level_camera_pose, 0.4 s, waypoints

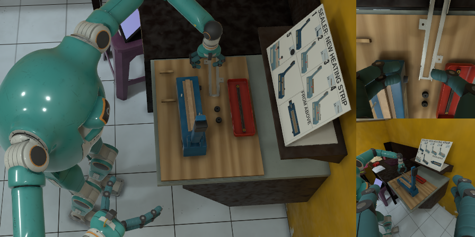R -88 1269 410, 54 30 79, 82 4 -57, 126, tips 0 -75 146, 12 74 147, -12 74 147. L 154 1707 1110, -3 100 0, 100 3 4, 48, tips 0 33 130, 12 -32 131, -12 -32 130. Base. Camera 1816, 2 89 45, 100 -2 0
R478817353554530579582504443126t500500500i500500500m500500500 L539927528497600500600503504048t500500500i500500500m500500500 B500500500

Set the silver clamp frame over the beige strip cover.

L547940538497600500600503500047t500500499
